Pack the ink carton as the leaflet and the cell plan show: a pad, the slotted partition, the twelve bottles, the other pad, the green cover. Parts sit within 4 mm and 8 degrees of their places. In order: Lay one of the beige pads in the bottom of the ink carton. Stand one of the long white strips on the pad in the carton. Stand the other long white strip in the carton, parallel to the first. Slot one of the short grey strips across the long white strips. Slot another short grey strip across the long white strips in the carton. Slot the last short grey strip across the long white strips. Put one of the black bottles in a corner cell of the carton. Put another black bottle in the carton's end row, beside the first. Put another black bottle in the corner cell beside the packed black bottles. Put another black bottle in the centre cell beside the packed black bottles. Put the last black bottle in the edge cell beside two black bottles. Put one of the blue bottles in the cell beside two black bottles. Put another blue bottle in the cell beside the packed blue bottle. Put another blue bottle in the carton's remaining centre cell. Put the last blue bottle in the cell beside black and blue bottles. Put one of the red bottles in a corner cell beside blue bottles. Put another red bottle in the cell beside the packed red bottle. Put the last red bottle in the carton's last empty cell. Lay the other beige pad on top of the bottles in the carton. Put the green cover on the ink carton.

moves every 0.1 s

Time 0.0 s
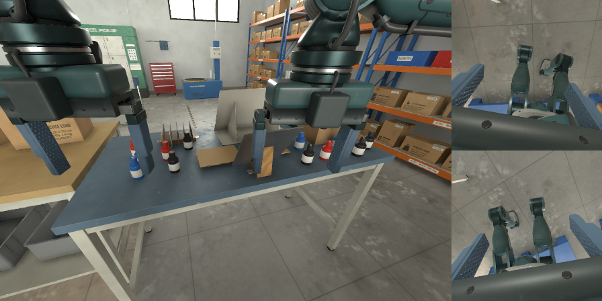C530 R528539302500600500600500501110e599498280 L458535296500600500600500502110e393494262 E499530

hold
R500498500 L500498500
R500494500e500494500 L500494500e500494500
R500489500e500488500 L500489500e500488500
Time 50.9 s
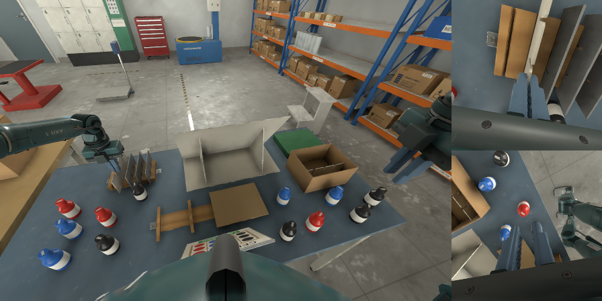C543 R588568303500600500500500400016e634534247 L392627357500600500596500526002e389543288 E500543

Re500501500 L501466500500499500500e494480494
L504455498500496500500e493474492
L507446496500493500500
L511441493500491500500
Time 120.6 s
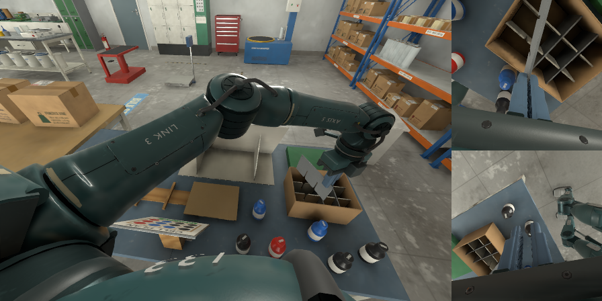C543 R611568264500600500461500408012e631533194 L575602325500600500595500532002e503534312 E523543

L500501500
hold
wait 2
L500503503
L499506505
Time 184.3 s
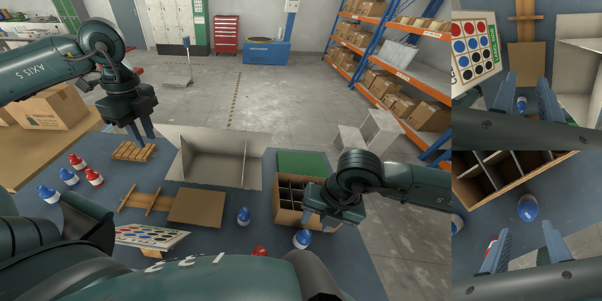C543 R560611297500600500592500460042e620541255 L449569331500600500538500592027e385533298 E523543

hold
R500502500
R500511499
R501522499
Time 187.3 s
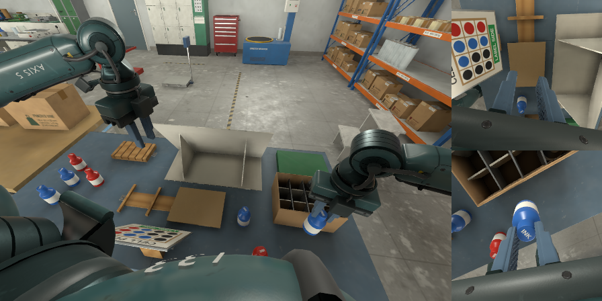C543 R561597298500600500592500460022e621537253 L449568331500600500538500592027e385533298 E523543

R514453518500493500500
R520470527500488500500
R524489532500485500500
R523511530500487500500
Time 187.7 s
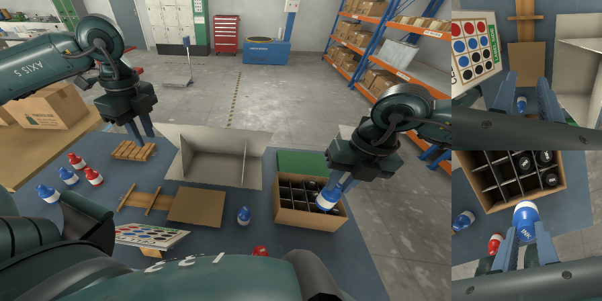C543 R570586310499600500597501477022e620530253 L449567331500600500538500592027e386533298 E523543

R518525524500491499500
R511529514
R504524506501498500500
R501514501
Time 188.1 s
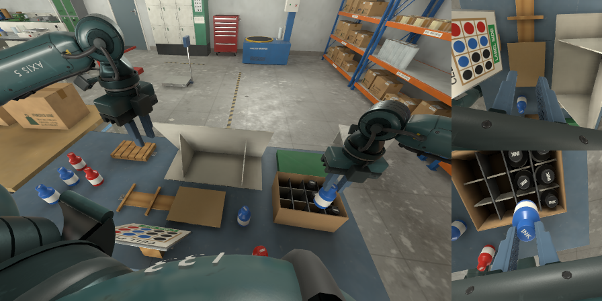C543 R574596315500600500599500483022e619536256 L449568331500600500538500592027e385533298 E523543

hold
hold
hold
hold
R501505500500500499507
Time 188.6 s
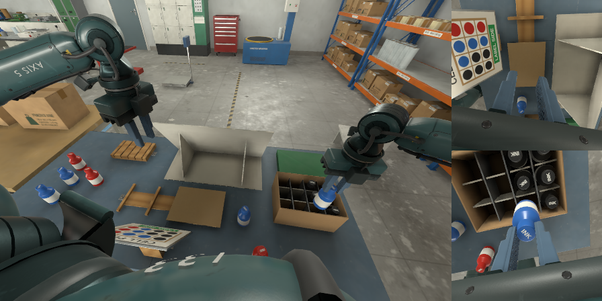C543 R574597315500600500599500483022e619536255 L449568331500600500538500592027e385533298 E523543

R502512500
R501520499
R500525499
R500531498
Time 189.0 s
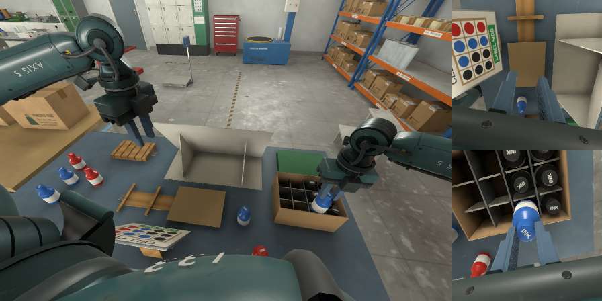C543 R574607315500600500599500483023e619540256 L449568331500600500538500592027e385533298 E523543

R500535499e498513502
R500536499
R500532500
R500523500
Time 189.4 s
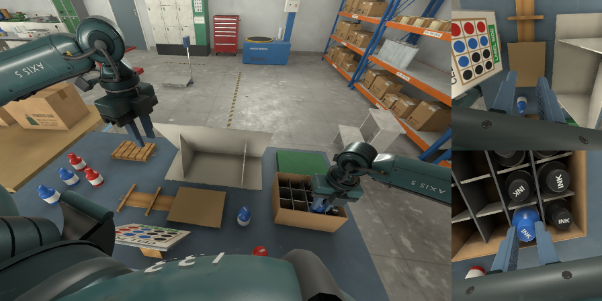C543 R574621315500600500599500483023e618547257 L449568331500600500538500592027e385533298 E523543

R500513500
R500507500
R500506499
hold
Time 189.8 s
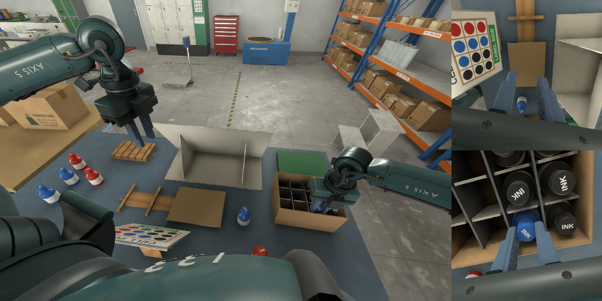C543 R575624315501600500599499483023e617549257 L449568331500600500538500592027e386533298 E523543

R500504499
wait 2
R500503499499500501510
R500501499499500501504
hold
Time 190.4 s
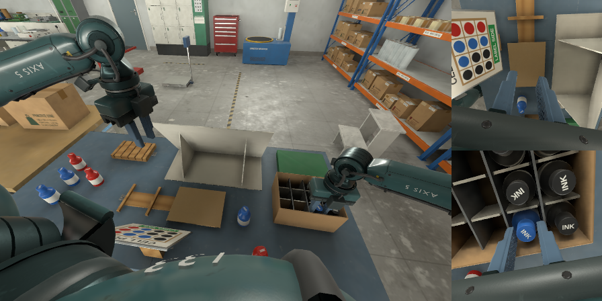C543 R574625315500600499599500483027e617549257 L449568331500600500538500592027e385533298 E523543

hold
hold
hold
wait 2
R500490500
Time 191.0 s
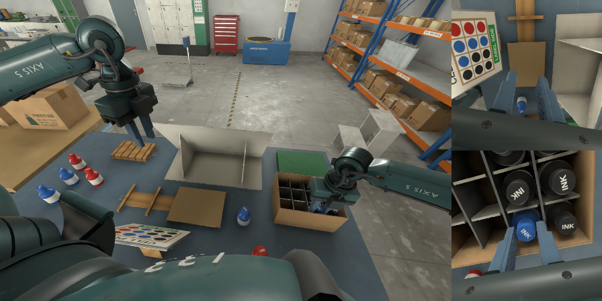C543 R574625315500600499599500483027e617549257 L449568331500600500538500592027e385533298 E523543

R499479501
R496472501
R490472501500501500515
R474480500500503500500
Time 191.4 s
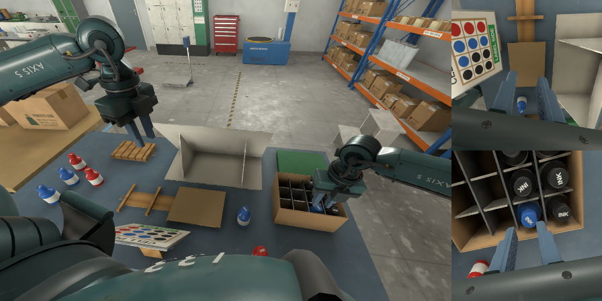C543 R573616315500600500599500483027e618544257 L449568331500600500538500592027e385533298 E523543

R457490500500505500500
R445496501500507500500
R439498501500508500500e467499533
R437499500500508500500
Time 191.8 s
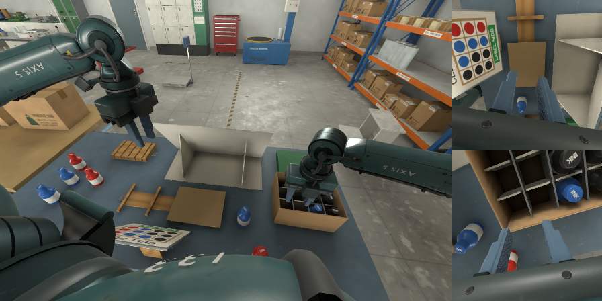C543 R551612315500600500596500473042e608544268 L449568331500600500538500592027e385533298 E523543

R437499500500508500500
R438499500500507501500
R442498500500507501500
R455499500500506500500
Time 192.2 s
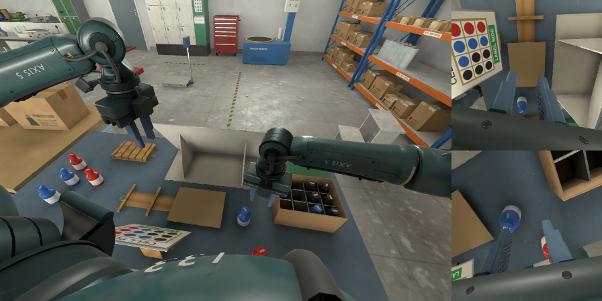C543 R528612315500600499593500464042e590545280 L449569331500600500538500592027e385533298 E523543

R470499500
R485499500501501501500
hold
hold
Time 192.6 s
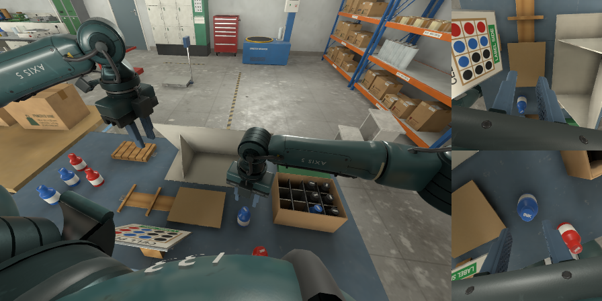C543 R516611315500600500592500460042e584546283 L449569331500600500538500592027e385533298 E523543

R500500501500500500500
hold
R500500500
R501502499
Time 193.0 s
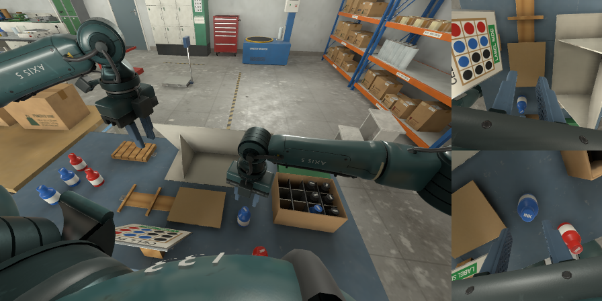C543 R516611315500600500591500460042e583546283 L449569331500600500538500592027e385533298 E523543

R501512499
R501522499
R501526499
R500526499
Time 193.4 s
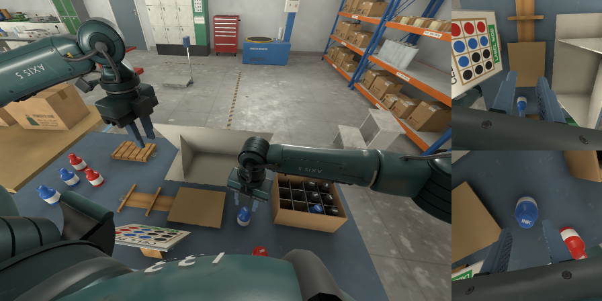C543 R517617315500600500591500460042e583550283 L449569331500600500538500592027e385533298 E523543

R500524499
R500519500
R500511500
hold
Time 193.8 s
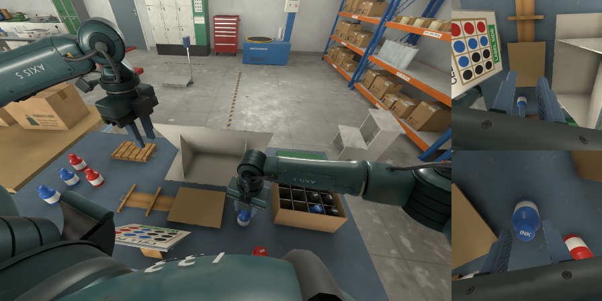C543 R517627315500600500592500460042e582554282 L449569331500600500538500592027e385533298 E523543

R500500500
R500500500500500500475
hold
hold
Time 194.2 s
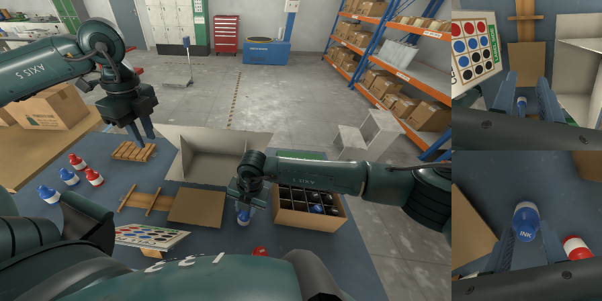C543 R517627315500600500592500460031e582554282 L449569331500600500538500592027e385533298 E523543

hold
hold
hold
R500500500500500500493
R500500500500500500504
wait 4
R501485500
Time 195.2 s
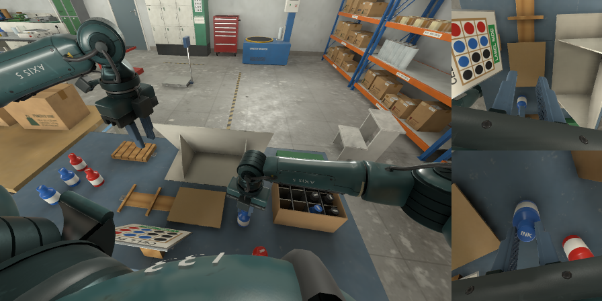C543 R517627315500600500592500460022e582554282 L449569331500600500538500592027e385533298 E523543

R503470500
R511457501500499500500
R521451502500497500500
R532448503500495500500
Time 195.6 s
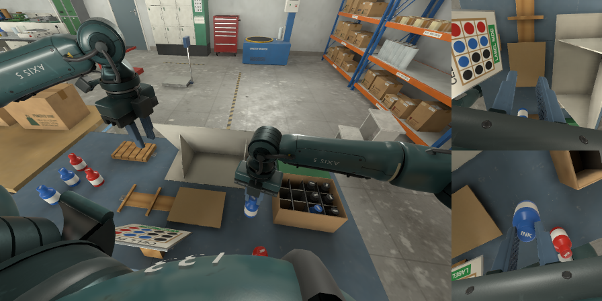C543 R522610315500600500592500462022e588545281 L449569331500600500538500592027e385533298 E523543

R541451503499494500500
R551461503499493500500
R558473503500491499500
R562490504500489499500
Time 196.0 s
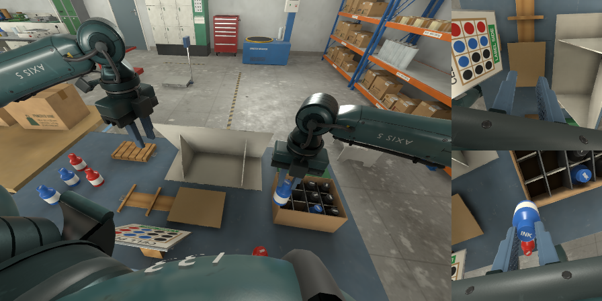C543 R545593316500600500597500474022e603536272 L449569331500600500538500592027e385533298 E523543

R559504503500489499500
R545514502500493500500
R528516501500497500500
R513511501
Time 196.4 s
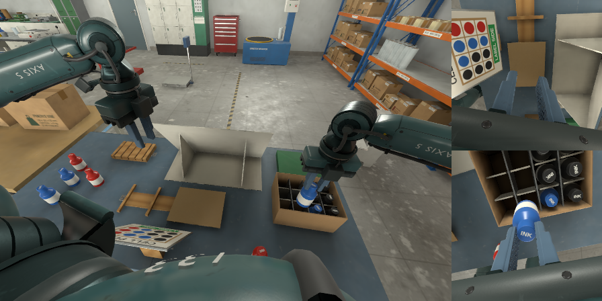C543 R561597317499600500598501483022e613538263 L449569331500600500538500592027e385533298 E523543

hold
R500500500
hold
R500500500500500500507
R500505500500499500500
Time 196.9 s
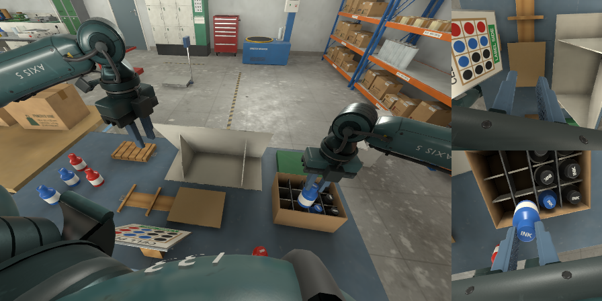C543 R563599317500600500599500483023e614539262 L449569331500600500538500592027e385533298 E523543

R500511500
R499519499
R499525498
R500532498
